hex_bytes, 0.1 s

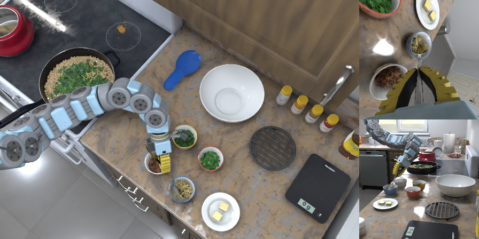R -66 1266 336, 9 77 -63, 26 -63 -73, 3. Base. Camera 1375, -1 92 38, 100 1 0

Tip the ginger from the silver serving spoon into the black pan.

8027F17FA85781A8DBFFF800800800
